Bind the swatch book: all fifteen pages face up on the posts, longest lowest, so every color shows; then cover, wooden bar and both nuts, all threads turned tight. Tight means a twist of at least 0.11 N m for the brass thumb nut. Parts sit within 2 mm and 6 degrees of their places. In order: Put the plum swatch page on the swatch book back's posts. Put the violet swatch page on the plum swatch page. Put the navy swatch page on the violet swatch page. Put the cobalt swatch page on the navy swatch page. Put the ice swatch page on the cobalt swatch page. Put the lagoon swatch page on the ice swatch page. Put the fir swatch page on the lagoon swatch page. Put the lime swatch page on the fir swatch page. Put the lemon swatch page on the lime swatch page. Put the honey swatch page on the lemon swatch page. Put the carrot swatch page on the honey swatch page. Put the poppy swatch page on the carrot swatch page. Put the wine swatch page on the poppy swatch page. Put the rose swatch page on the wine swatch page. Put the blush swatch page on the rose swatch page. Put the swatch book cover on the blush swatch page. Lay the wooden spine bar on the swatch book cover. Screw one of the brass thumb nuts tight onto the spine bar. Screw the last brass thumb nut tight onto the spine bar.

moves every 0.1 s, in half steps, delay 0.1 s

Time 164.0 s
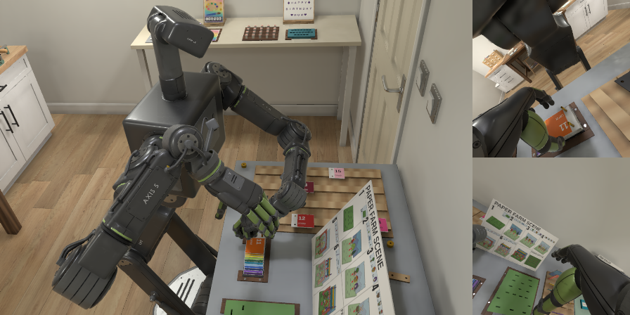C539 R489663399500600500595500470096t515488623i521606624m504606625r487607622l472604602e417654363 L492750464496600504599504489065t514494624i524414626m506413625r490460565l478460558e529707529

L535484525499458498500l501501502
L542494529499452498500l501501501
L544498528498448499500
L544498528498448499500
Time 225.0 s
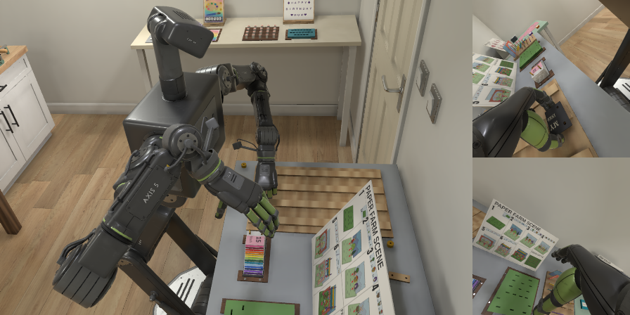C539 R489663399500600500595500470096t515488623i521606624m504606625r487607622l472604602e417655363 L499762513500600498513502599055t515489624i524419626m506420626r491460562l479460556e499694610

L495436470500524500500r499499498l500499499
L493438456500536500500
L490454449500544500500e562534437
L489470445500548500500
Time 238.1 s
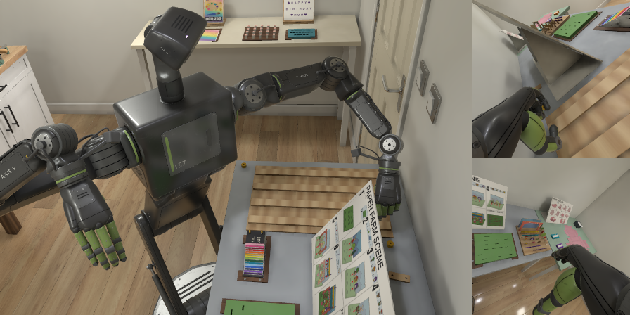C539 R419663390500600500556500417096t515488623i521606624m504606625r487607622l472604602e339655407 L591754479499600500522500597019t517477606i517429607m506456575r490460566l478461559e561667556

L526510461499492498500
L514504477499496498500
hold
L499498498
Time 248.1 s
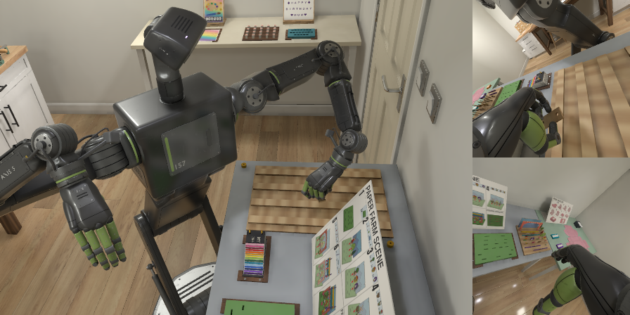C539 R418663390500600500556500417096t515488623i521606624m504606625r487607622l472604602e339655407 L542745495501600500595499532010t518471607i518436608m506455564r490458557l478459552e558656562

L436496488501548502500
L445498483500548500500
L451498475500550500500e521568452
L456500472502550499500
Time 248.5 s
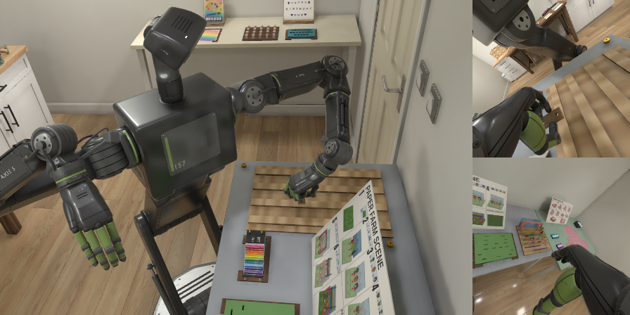C539 R418663390500600500556500417096t515488623i521606624m504606625r487607622l472604602e339655407 L528744492500600500600500496010t518471607i518436608m506455564r490458557l478459552e561667557

L459500469502548499500
L459500469500548500500
L459500469500548500500
L457500469500548500500
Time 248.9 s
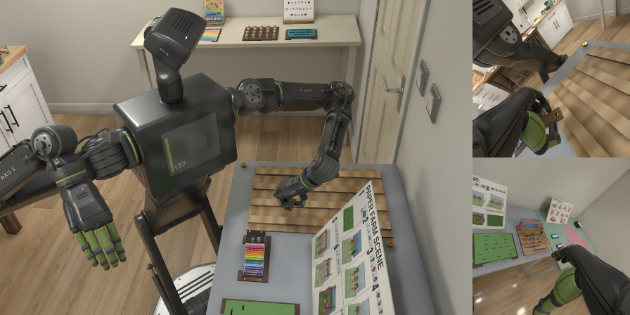C539 R418663390500600500556500417096t515488623i521606624m504606625r487607622l472604602e340655407 L519744485500600500591500459010t518471607i518436608m506455564r490458557l478459552e565682543

L457500469500548500500
L457500469502548499500
L458502471502548499500
L456502474500550500500e484528407
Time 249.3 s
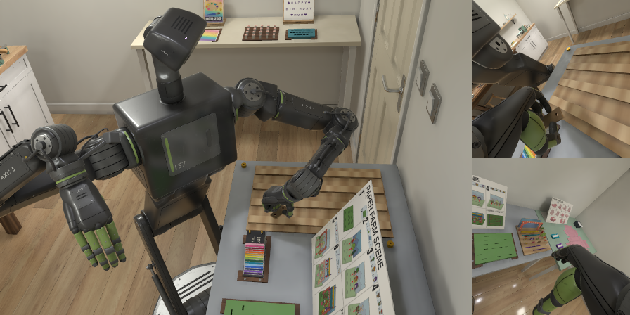C539 R418663390500600500556500417096t515488623i521606624m504606625r487607622l472604602e340655407 L510745479500600500570500429010t518471607i518436608m506455564r490458557l478459552e564695523

L454506481500548500500e486508406
L452508487500548500500e488496405
L448514495500550500500e484494407
L448516501500548500500e476490409
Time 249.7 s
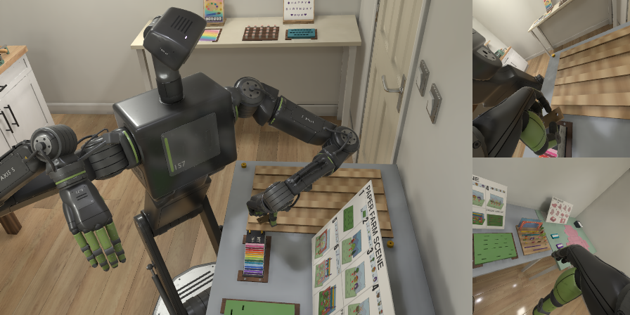C539 R418663390500600500556500417096t515488623i521606624m504606625r487607622l472604602e339655407 L500747474500600500539500408010t518471607i518436608m506455564r490458557l478459552e561698502

L447516506500548500500e470488409
L448516508501548502500e462488409
L454514506501542502500e458496423
L462512505500534500500e460498437
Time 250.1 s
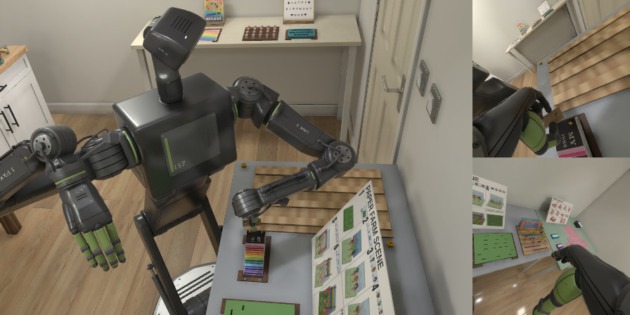C539 R418663390500600500556500417096t515488623i521606624m504606625r487607622l472604602e339655407 L489751475500600500504500400010t518471607i518436608m506455564r490458557l478459552e554696482

L473508506498524501500e469494455
L485504505498514501500e482490470
L493500504501506502500
L499500502
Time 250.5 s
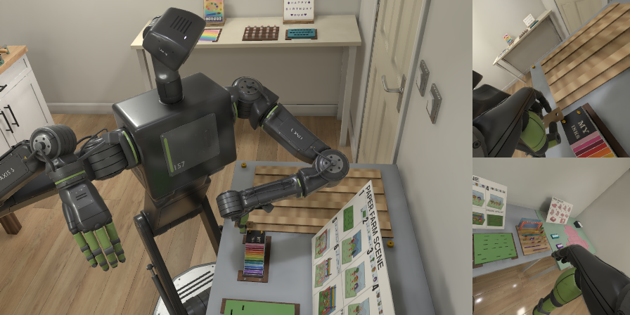C539 R418663390500600500556500417096t515488623i521606624m504606625r487607622l472604602e340655407 L484752476500600500488500401010t518471607i518436608m506455564r490458557l478459552e547695471

hold
hold
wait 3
L503498503
hold
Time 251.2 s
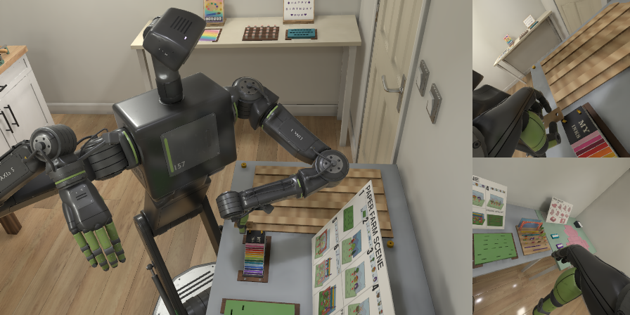C539 R418663390500600500556500417096t515488623i521606624m504606625r487607622l472604602e340655407 L484752476500600500488500401010t518471607i518436608m506455564r490458557l478459552e547695471

L501500504
hold
hold
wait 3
L525498492494498500500
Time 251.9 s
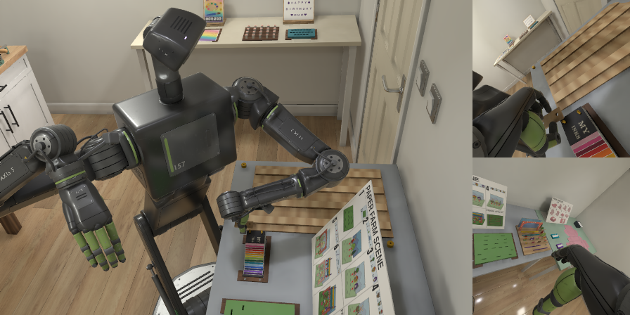C539 R418663390500600500556500417096t515488623i521606624m504606625r487607622l472604602e340655407 L484753476500600500488500401010t518471607i518436608m506455564r490458557l478459552e547695471

L547500482489498499500
L547502482489498499500
L532502488491498499500
L515504495
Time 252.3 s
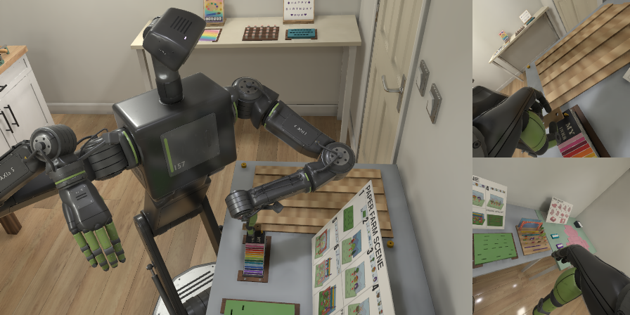C539 R418663390500600500556500417096t515488623i521606624m504606625r487607622l472604602e340655407 L491753472500600495489495401010t518471607i518436608m506455564r490458557l478459552e552691476

L504504501
L501504504
L501502504
L501502502
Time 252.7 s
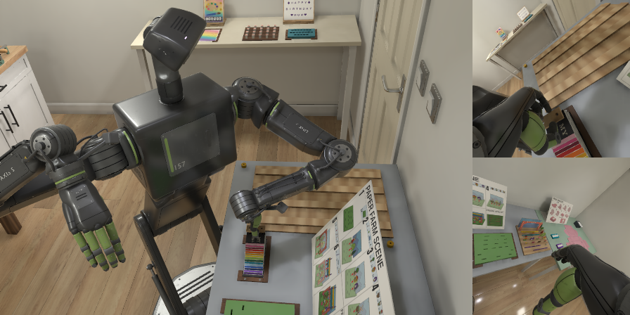C539 R418663390500600500556500417096t515488623i521606624m504606625r487607622l472604602e339655407 L493754471501600493489493401010t518471607i518436608m506455564r490458557l478459552e553691477

hold
L501500502
L499500502
L499502502
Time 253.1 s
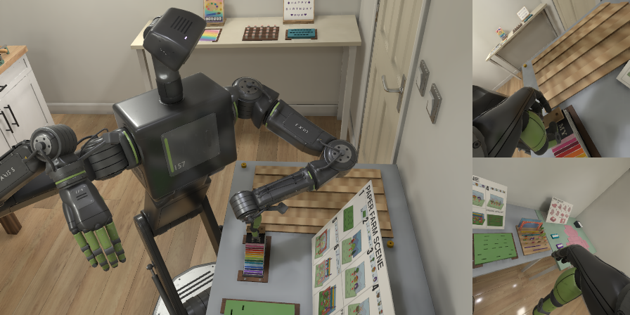C539 R418663390500600500556500417096t515488623i521606624m504606625r487607622l472604602e340655407 L493755471501600493489493401010t518471607i518436608m506455564r490458557l478459552e553691477

L501502502
L503502503
L501502504
L501502502
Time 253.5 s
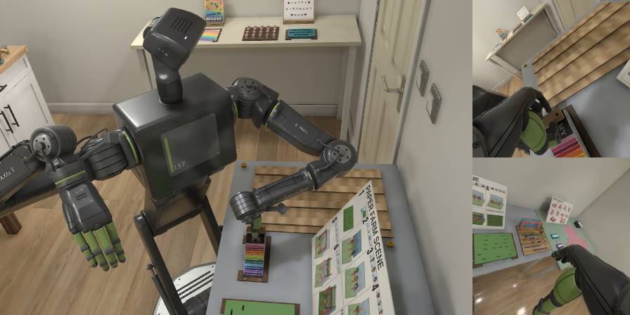C539 R418663390500600500556500417096t515488623i521606624m504606625r487607622l472604602e340655407 L493755472501600493489493401010t518471607i518436608m506455564r490458557l478459552e553691477

hold
hold
hold
L501502502
L501508502
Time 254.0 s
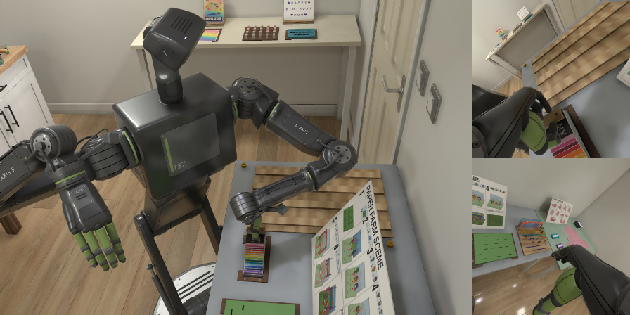C539 R418663390500600500556500417096t515488623i521606624m504606625r487607622l472604602e340655407 L493756471501600493489493401010t518471607i518436608m506455564r490458557l478459552e553692477

L501510504
L501508504
hold
L501500502
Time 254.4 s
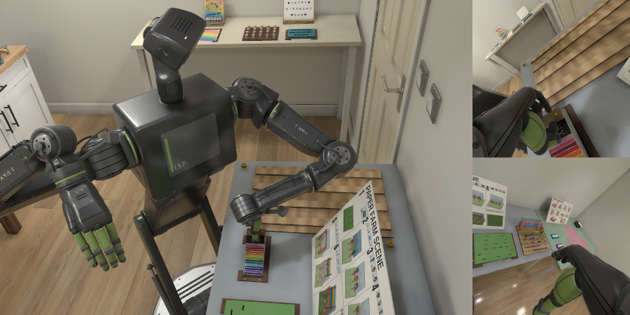C539 R418663390500600500556500417096t515488623i521606624m504606625r487607622l472604602e340655407 L493758471501600493490493401010t517471607i518436608m506455564r490458557l478459552e553693478

hold
hold
Lt500499499i500503499
Lt501500500i500501500
Lt500502500i500498500
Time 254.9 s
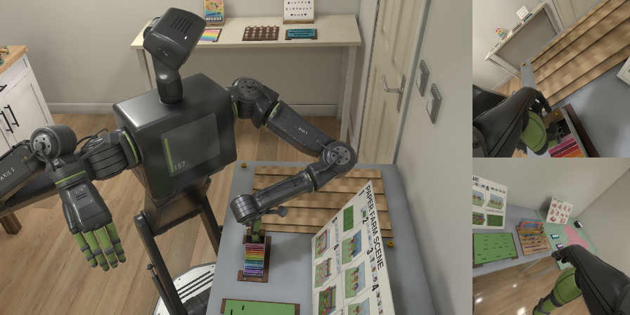C539 R418663390500600500556500417096t515488623i521606624m504606625r487607622l472604602e340655407 L493758471501600493489493401010t518471607i518436608m506455564r490458557l478459552e553693478

Lt499505502i500495500
Lt499507501i499493500m500501503r500500502l500500502
Lt499504499m500501505r500502503l500500503
Lm500501507r500501506l500501503
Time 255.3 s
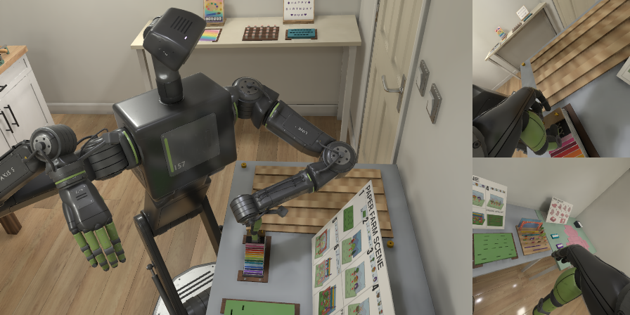C539 R418663390500600500556500417096t515488623i521606624m504606625r487607622l472604602e340655407 L493758471501600493489493401019t517477608i517431608m506456566r490459558l478459553e553693478

Lm500500506l500500503
L501484502i500500499m500500505r500500504l501502503
L499458502l501501503
L499440504r500500502l501501503
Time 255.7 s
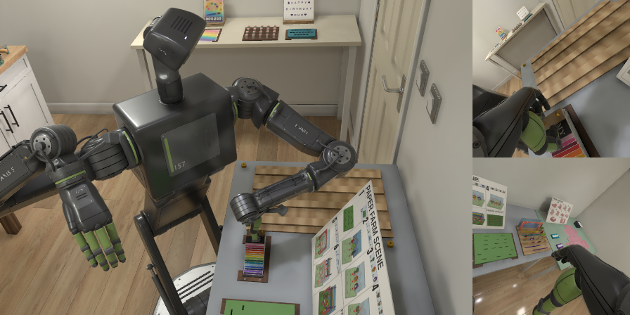C539 R418663390500600500556500417096t515488623i521606624m504606625r487607622l472604602e340655407 L493755471501600493489493401019t517477606i517429608m506457573r490460564l479460557e553692478

L501434502
L501450502l500500501
L501476502
L501494504
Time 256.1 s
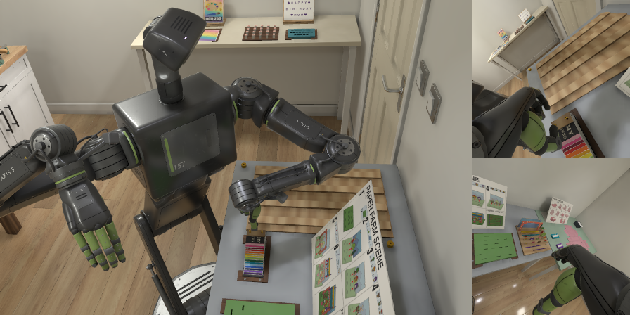C539 R418663390500600500556500417096t515488623i521606624m504606625r487607622l472604602e340655407 L493744471501600493489493401019t517477606i517429607m506457574r490460566l479461560e555686476

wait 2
Lt500500501i500499502m500500501
Lt501505509i500492511m499499512
Lt502517517i501479517m498486535
Lt499529516i505471514m499463547
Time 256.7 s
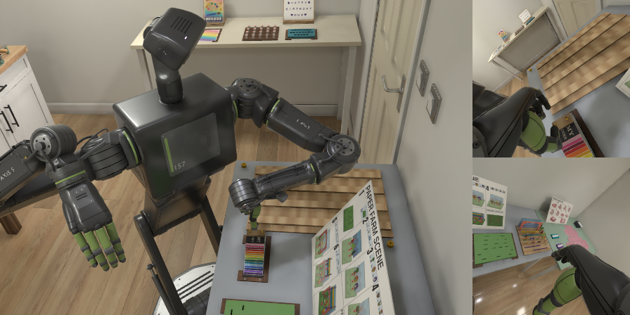C539 R418663390500600500556500417096t515488623i521606624m504606625r487607622l472604602e340655407 L493744471501600493489493401025t517480612i516424615m506457582r490460566l479461560e555686476

Lt500528508i506479506m501443537
Lt497518500i506491501m502453517
Lt498508498i503495499m502471502
hold
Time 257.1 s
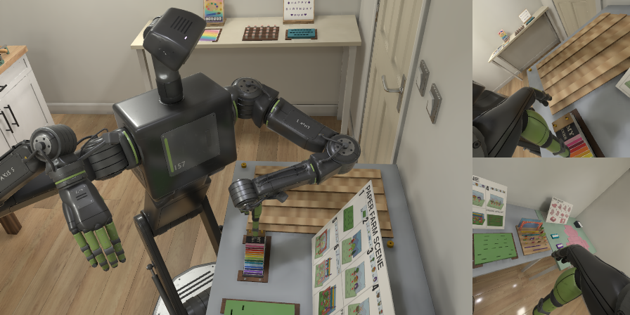C539 R418663390500600500556500417096t515488623i521606624m504606625r487607622l472604602e340655407 L493744471501600493489493401096t516510624i523397625m506401627r490460566l479461560e555686476

hold
Rt505503501i500503499
Rt534524502i501513494m500508499r500503499
Rt557554489i503522488m500522494r499512496l498504497
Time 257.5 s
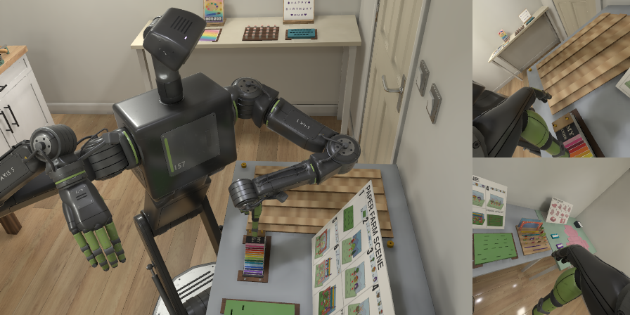C539 R418663390500600500556500417096t518490624i521607624m504607625r487607622l472604602e340655407 L493744471501600493489493401096t515512623i524394624m507394625r490460566l479461560e555686476

Rt553580469i505531477m500535486r497525488l494507495
Rt515588454i504525479m500532484r496528484l491513489
Rt485566461m501521486r497519486l490516486
Ri501507493m501512489r498510491l494511489
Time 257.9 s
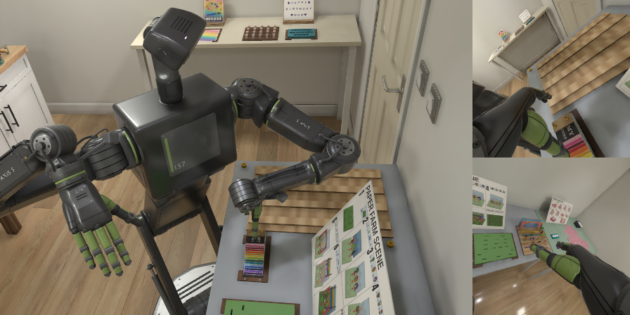C539 R418663390500600500556500417045t577581587i526637604m504644611r484635608l466612597e340655407 L493744471501600493489493401096t515512623i524394624m507394625r490460566l479461560e555686476

Rt489510496i499500500m500505495
Rt496494505i494479516m499481513r500493506l499501499
Rt493480512i491445528m499431520r502453519l501480511
Rt483466511i493421521m501400488r505412499l509440509
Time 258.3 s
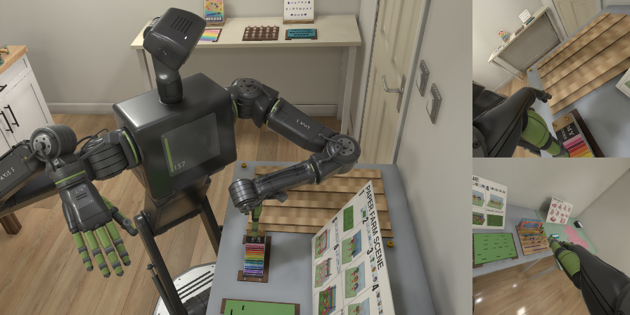C539 R418663390500600500556500417021t558597580i522628612m504639614r483635607l461618591e340655407 L493744471501600493489493401096t515512623i524394624m507394625r490460566l479461560e555686476

Rt471458501i498431506m502419458r506414461l515424480
Rt472463494i500459497m502462456r505450450l513445459
Rt481477494i501485496l509480461
Rt491490496i500496499m501498493
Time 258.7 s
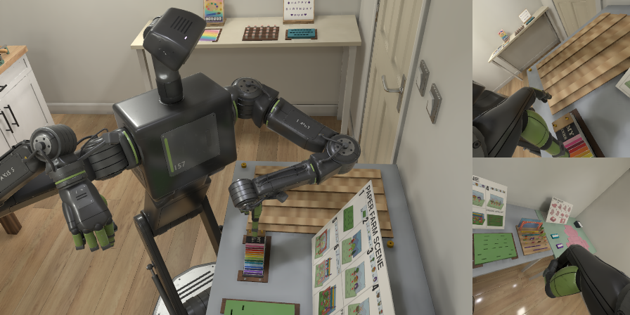C539 R418663390500600500556500417000t529552584i517551625m506544581r490540575l476539570e340655407 L493744471501600493489493401096t515512623i524394624m507394625r490460566l479461560e555686476

Rt496497497m500500495r500500494
Rt497497498i499502501m500500496r500500495 B498498505
Rt498498499i500498499 B491492519
B483485537
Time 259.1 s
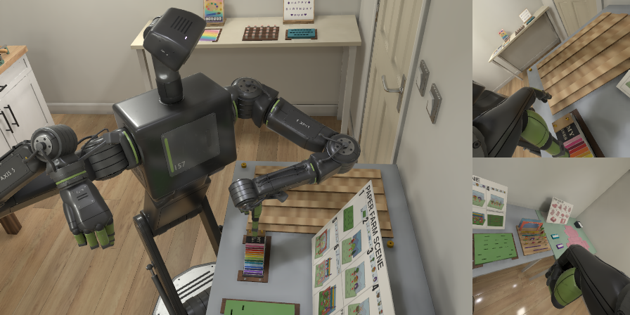C539 R419663390500600500557500418000t522545580i517550625m506544575r490540567l478538560e340655406 L493744472501600493491493401096t515512623i524394624m507394625r490460566l479461560e554686477

B478480550
B477479551
B482483540
B490490522
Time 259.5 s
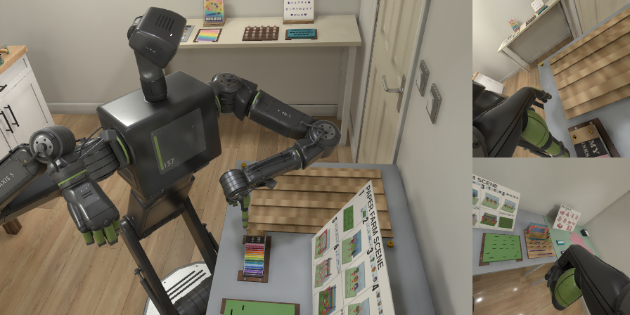C539 R420663391501600499567499426000t521544580i518546624m506544574r490540566l478538560e341655397 L482744483502600493504493400096t515512623i524394624m507394625r490460566l479461560e545686494

hold
hold
hold
L499498502
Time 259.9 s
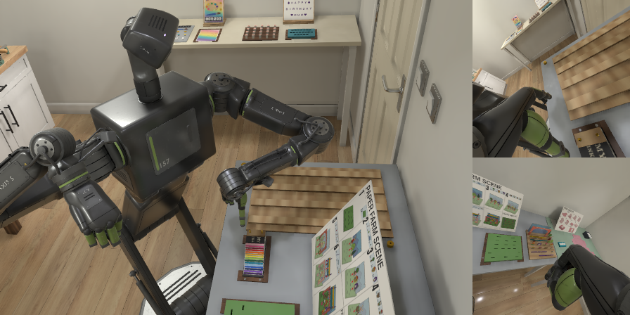C539 R423663390500600500569500428000t521544580i518546624m506544574r490540566l478538560e342654393 L482744484502600493507493401096t515512623i524394624m507394625r490460566l479461560e542686500

hold
hold
hold
hold
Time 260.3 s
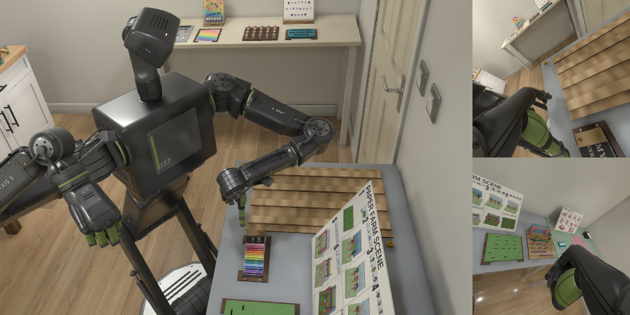C539 R421663391500600500569500428000t521544580i518546624m506544574r490540566l478538560e341655393 L481744484502600493507493400096t515512623i524394624m507394625r490460566l479461560e541686499

hold
Lt500499501i500502501m500501500
L503498503500496500500t500488501i500515501m500512500
L508498506500490500500i500514501
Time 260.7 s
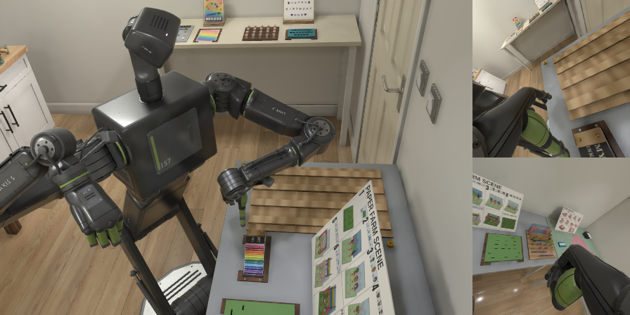C539 R422663391500600500569500428000t521544580i518546624m506544574r490540566l478538560e342655393 L482744484502600493507493401096t515512623i524395625m507395625r490460566l479461560e541686499

L519498507500482500500t500486501i500511500m500511500
L528498510501474502500i500510500m500512500
L539500511501464502500t500494499i500511500m500512500
L546500513501456502500t500490500i500510500m500512500
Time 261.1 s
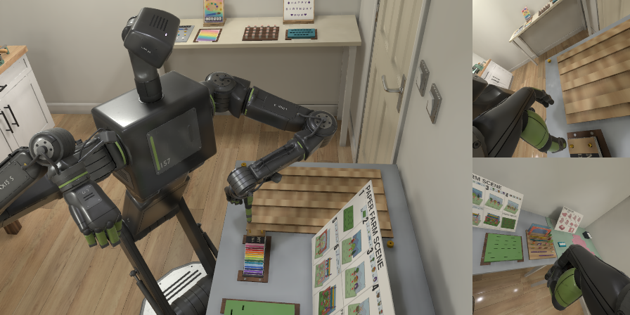C539 R422663390500600500569500428000t521544580i518546624m506544574r490540566l478538560e342655393 L485744485502600494520493402072t515497625i524411626m507409626r490460566l479461560e544685506

L548500514501452502500t500489500i500511500m500512500
L548498514501452502500t500490500i500512500m500512500
L550498514501452502500t500490500i500506500m500507500
L550498512501452502500t500490500i500505500m500506500
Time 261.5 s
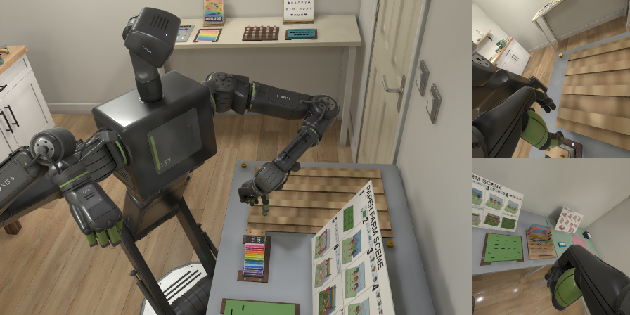C539 R422663391500600500569500428000t521544580i518546624m506544574r490540566l478538560e342655393 L497744487503600496556495417042t515485625i524428626m507427626r490460566l479461560e549682523

L550500514501452502500t500499499i500503499m500502499
L548500514499454502500t500496499i500506499m500506499r500500498l500500498
L548498514499454502500t500499500i500502500m500501500r499500500l501500500
L548498513501452502500t500494500i500502500m500502500r500500499l500500499
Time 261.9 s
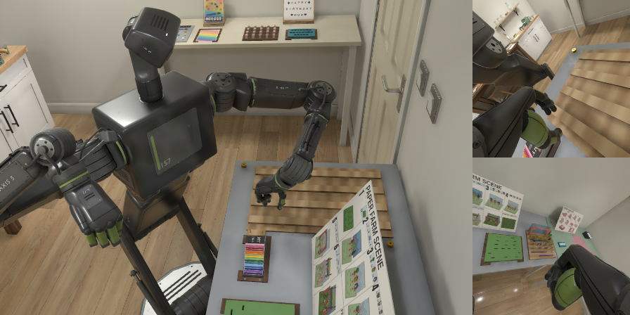C539 R422663391500600500569500428000t521544580i518546624m506544574r490540566l478538560e342655393 L508744490502600497582496442031t515479624i524433625m507432625r490460565l479461559e549679540

L548498513501452502500t500497500i500498500m500499500r500500501l500500501
L550498512501454502500r500500501e491478551
L550500514501454502500
L548500513501452502500
